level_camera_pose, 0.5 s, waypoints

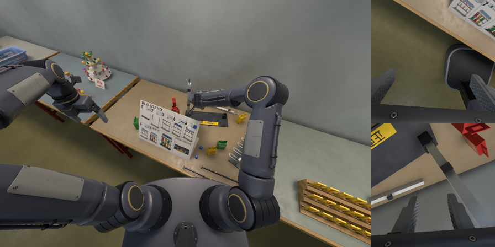R 68 615 615, -4 74 67, -86 -37 36, 41. L -410 430 326, 0 100 0, 100 0 0, 110. Base. Head 0 54. Camera 831, 0 81 58, 100 0 0
R517654404496574567414463536041 L398608331500600500600500500110 B500500500 E500500

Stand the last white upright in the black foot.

R540663400476584549465445576041 L397608331500600500600500500110
